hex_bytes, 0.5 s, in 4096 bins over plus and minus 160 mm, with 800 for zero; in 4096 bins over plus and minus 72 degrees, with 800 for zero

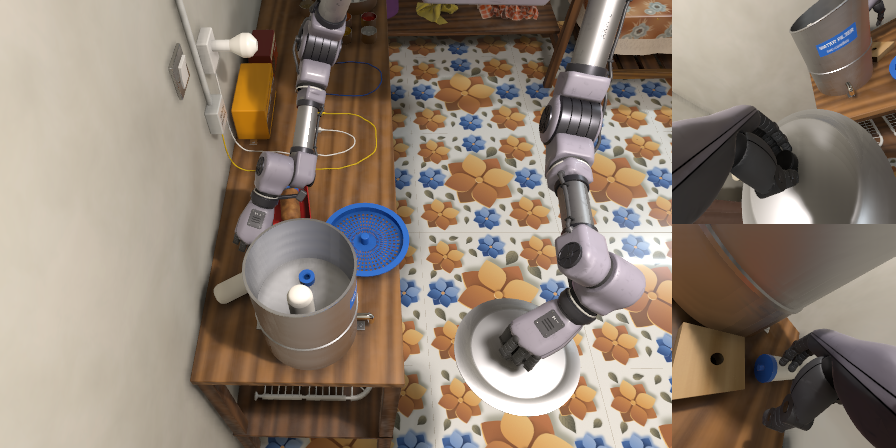R -243 1095 706, -32 95 5, -17 -1 -99, 64, tips 15 7 125, 24 86 126, 5 86 125, -11 40 66, -27 38 60. L 306 947 389, 0 100 0, 93 0 37, 25, tips 15 -26 124, 22 -65 125, 5 -67 125, -12 -59 122, -31 -60 109. Base. Camera 1923, -3 81 58, 100 4 0

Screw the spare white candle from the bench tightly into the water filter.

6CCACD8FD74576C4E953B800800800800800800800800800800800800800800800800800800800800800E63800800800800800800800800800800800800800800800800800800
